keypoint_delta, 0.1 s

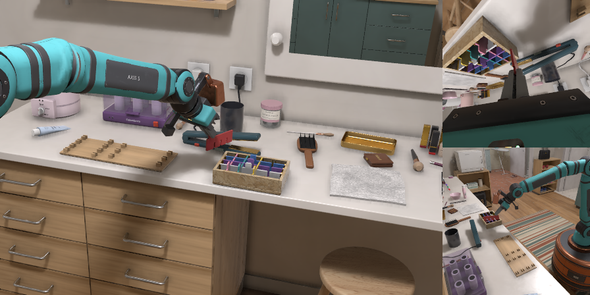R -10 559 1347, 41 75 52, -78 -1 63, 3. Camera 690, 1 41 91, 100 -3 0

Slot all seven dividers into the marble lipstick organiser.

R574500464475500522478500510
